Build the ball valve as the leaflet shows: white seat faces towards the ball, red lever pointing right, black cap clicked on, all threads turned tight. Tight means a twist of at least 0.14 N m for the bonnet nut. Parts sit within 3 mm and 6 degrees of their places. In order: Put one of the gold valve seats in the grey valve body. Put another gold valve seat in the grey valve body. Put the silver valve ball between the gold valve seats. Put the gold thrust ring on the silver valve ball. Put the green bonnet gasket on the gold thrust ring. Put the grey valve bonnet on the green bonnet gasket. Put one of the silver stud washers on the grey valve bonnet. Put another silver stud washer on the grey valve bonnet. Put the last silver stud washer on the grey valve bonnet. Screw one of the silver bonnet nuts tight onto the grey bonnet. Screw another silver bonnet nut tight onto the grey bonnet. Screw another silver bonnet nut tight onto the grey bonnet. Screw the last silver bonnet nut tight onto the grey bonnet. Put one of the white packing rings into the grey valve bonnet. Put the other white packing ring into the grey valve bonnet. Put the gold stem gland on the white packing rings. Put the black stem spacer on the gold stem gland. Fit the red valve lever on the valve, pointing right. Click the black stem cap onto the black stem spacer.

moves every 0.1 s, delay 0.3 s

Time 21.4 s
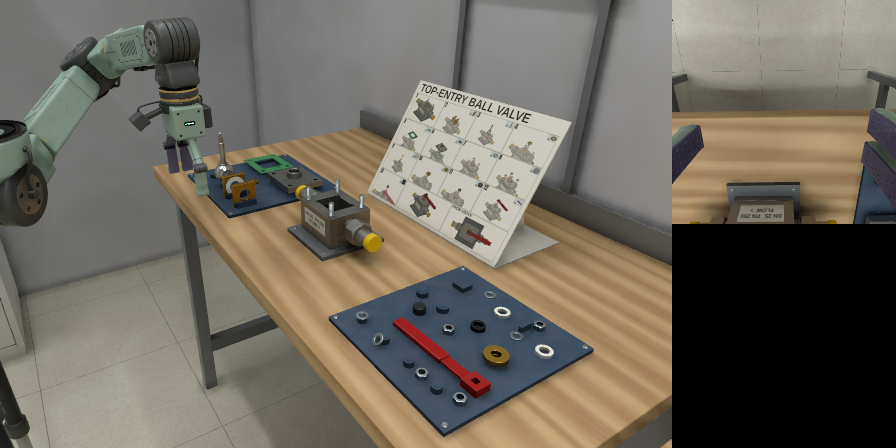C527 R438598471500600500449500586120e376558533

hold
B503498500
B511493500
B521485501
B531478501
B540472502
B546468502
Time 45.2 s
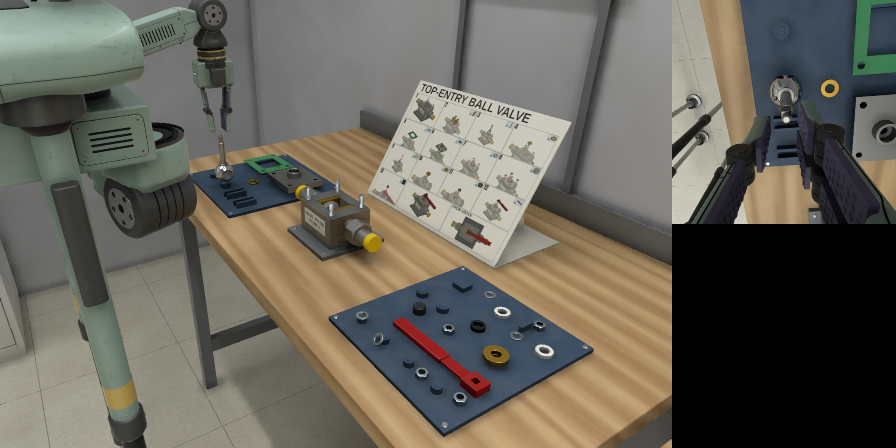C527 R433597560500600500589500546022e366561504

R500516500
R500516500
R500516500
R500513500
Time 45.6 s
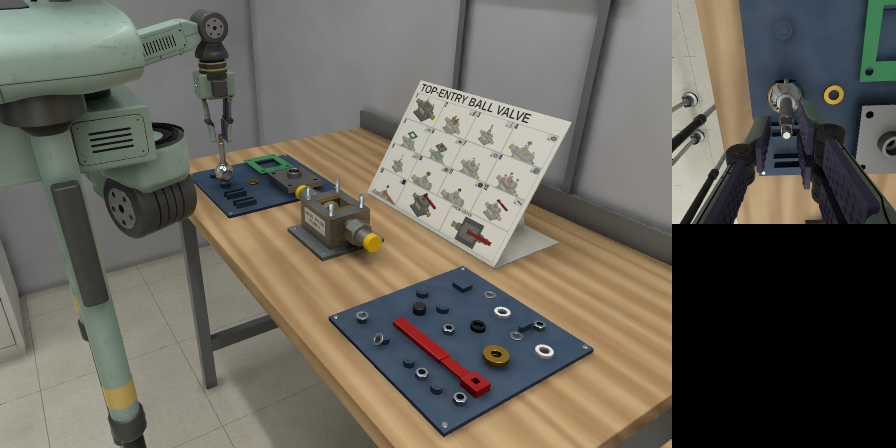C527 R432604560499600500587501549022e365563505

R500509500
R500505500
hold
hold
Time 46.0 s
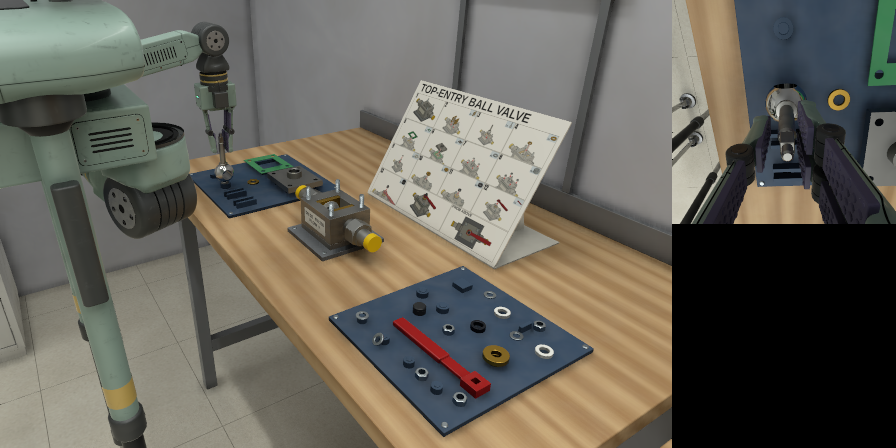C527 R432610560499600500587501548022e363566505

R500500500500500499487
hold
R500500500500500500500
hold
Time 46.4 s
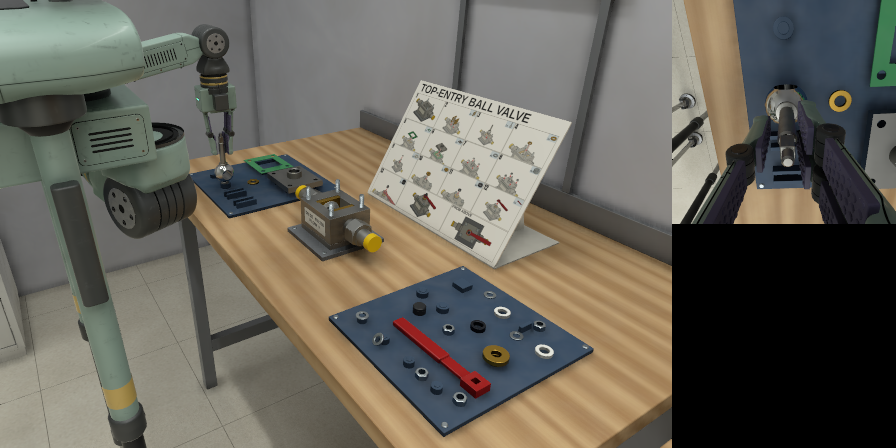C527 R432611560500600500587500548022e363567505

hold
hold
hold
hold
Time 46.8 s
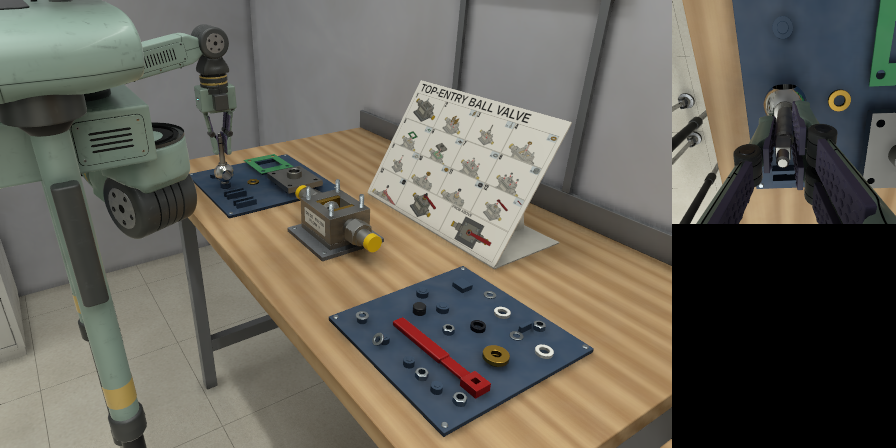C527 R432611560500600500587500548013e363567505

R501490500
R502480498
R509472492
R517468484
R528470475e511484503
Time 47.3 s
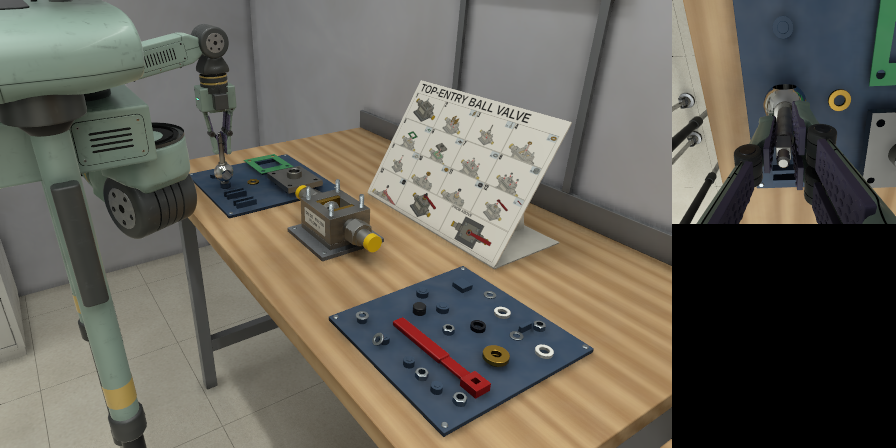C527 R433610560500600500587500549013e363567505

R536476467500501500500e514491509
R542482462e517494513
R544485460e521495516
R544488459500500500500e525495518
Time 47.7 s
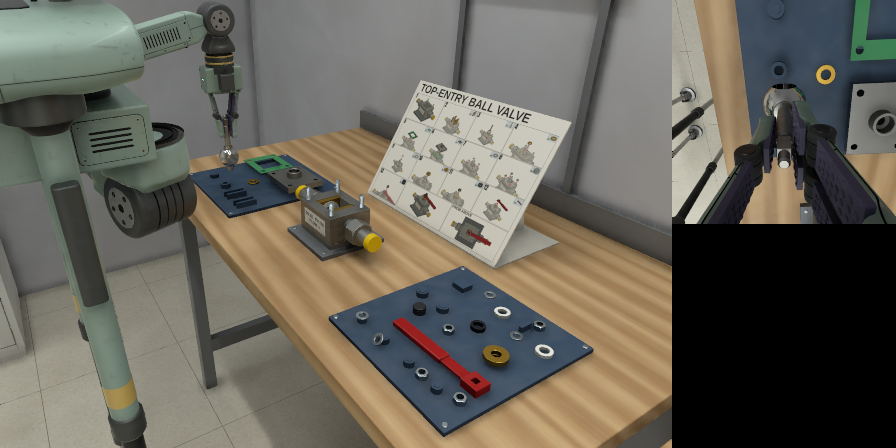C527 R440597553500600500587500549013e367560505

R544489460e529499522
R545490460500501499500e534498523
R545492459e539498523
R544494460e543497521
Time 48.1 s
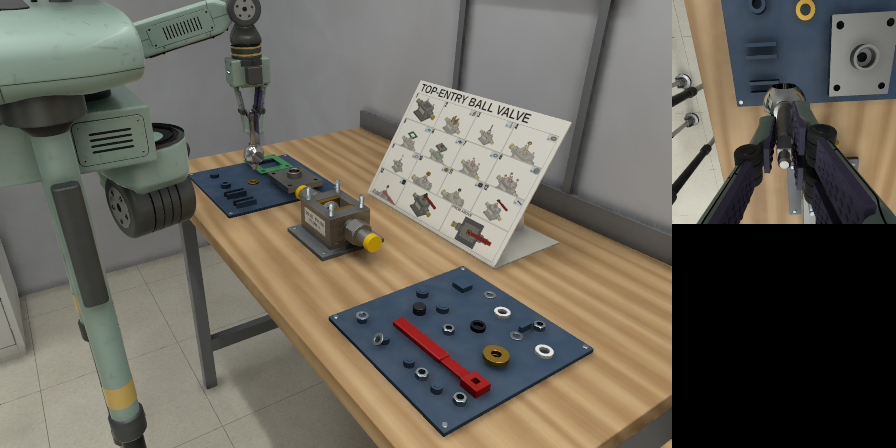C527 R458591536499600501588500548012e376557512

R545495459e547494518
R546496459e550492514
R544498460500501500500e550492511
R538502465e546496509
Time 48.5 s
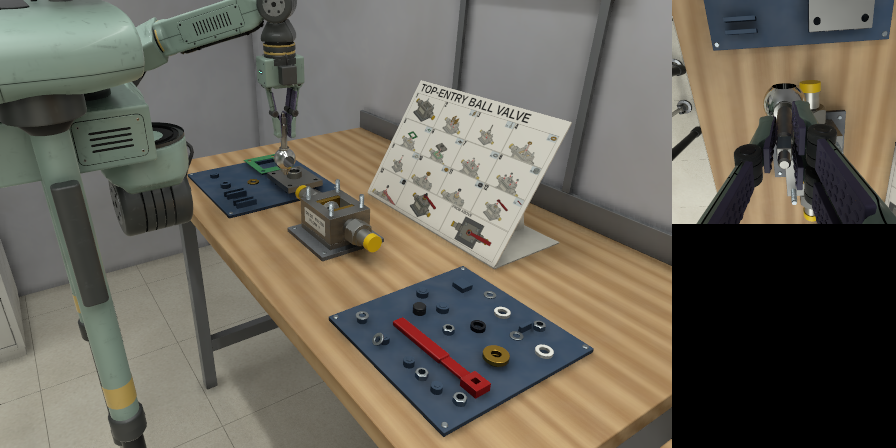C527 R478587519500600501588500547012e393556521

R530507473e535497505
R519511483
R508514493500500499500
R502515498
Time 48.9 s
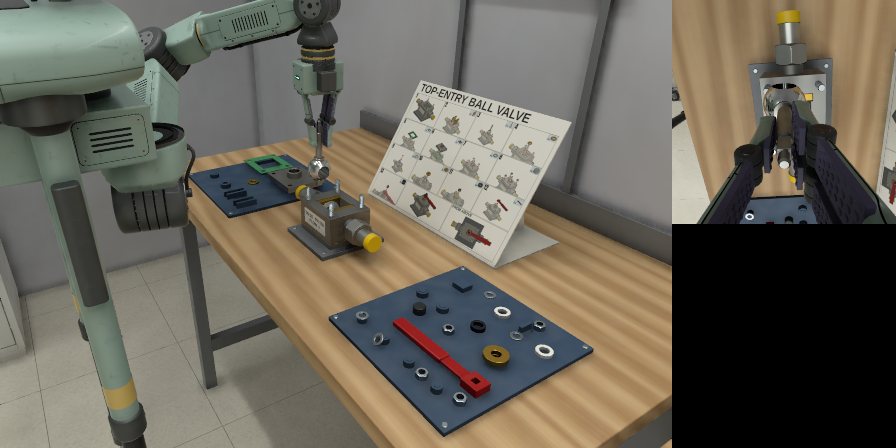C527 R496587502499600501589500546012e414553526

R500514500
R500508501
R500502501
hold
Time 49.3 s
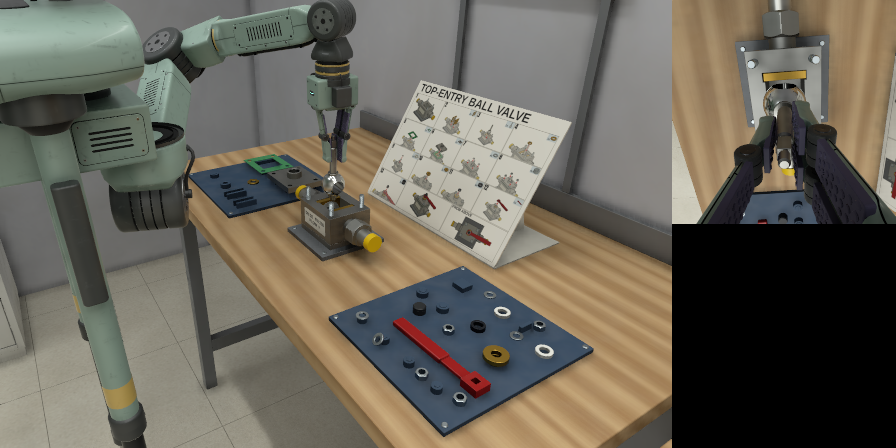C527 R502593497500600501589499546012e419553528

hold
R501501500499497500500
R501504500498495500500
R501507500
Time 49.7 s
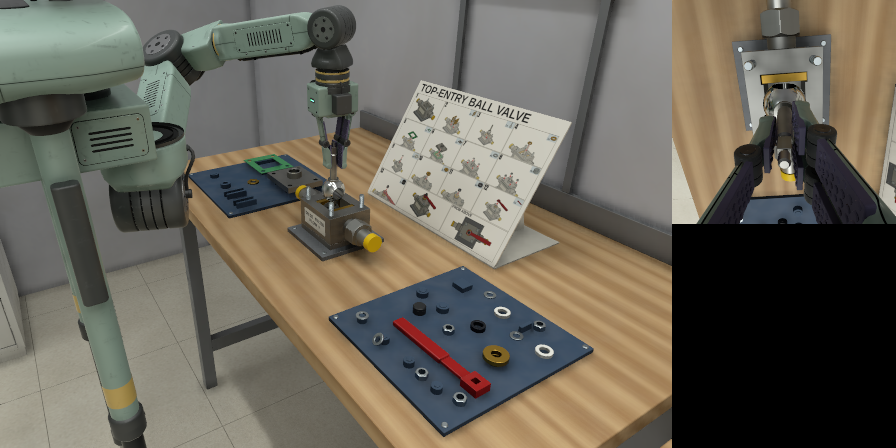C527 R502596497500600501589499546012e419554528

R500509500
R500510500
R500510500
R500510500
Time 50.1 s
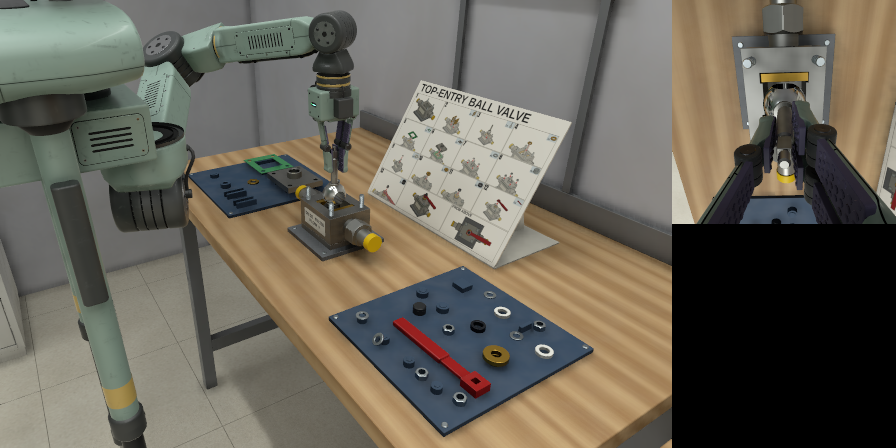C527 R502599497500600499587500550012e419555528

R500510499
R500510499
R500510500e500508503
R500510500
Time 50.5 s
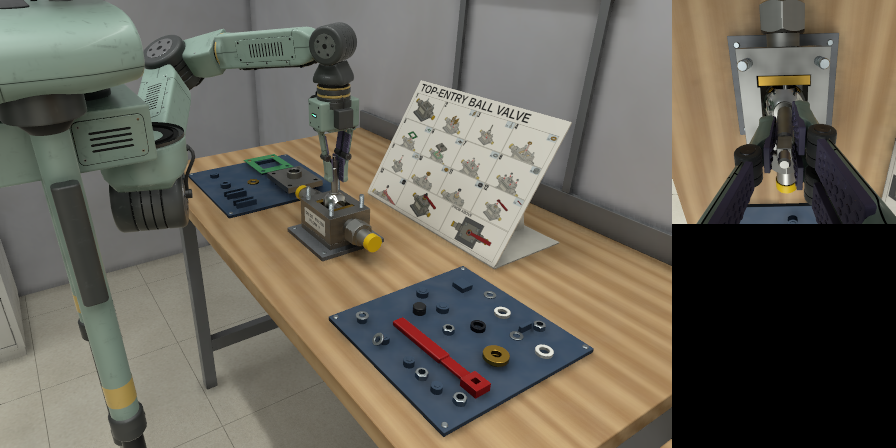C527 R502604497500600499587500550012e419557529

R500509500
R500507500
R499504500
R499501500
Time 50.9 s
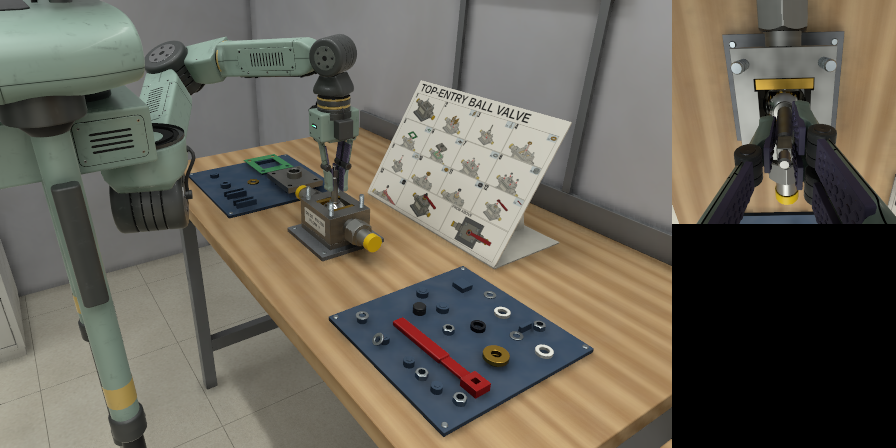C527 R502609497500600499587500550012e419560530

hold
hold
R500501500500500500516
hold
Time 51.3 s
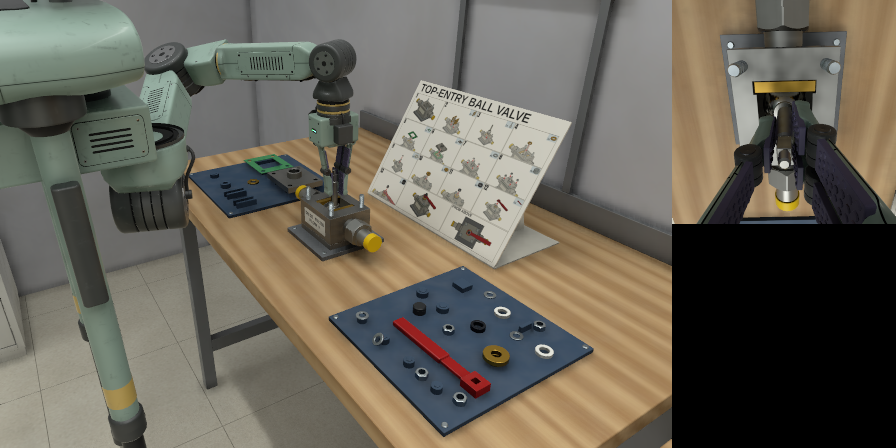C527 R502610497500600499587500550012e418561530

hold
hold
hold
hold
